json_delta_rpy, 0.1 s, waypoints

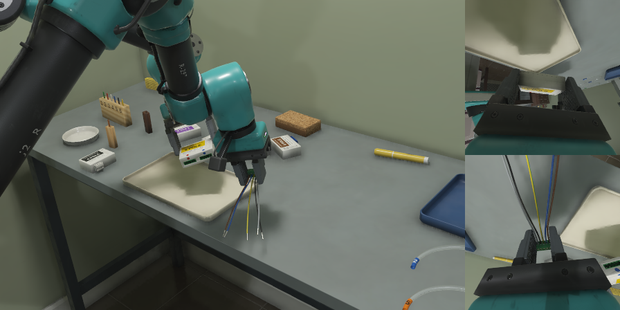R 645 -239 875, 14 -13 -98, -36 92 -17, 25. L 681 -67 886, -22 -47 -86, 60 -76 26, 74. Camera -93 -788 1405, 69 56 -46, 59 -80 -8

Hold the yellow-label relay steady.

{"right": {"position": {"x": -54.8, "y": 52.0, "z": 6.7}, "rotation": {"roll": -5.1, "pitch": -0.3, "yaw": 13.0}, "grip": 0.00}, "left": {"position": {"x": -13.4, "y": -6.1, "z": 7.5}, "rotation": {"roll": -2.9, "pitch": -0.9, "yaw": 4.3}, "grip": 0.68}}
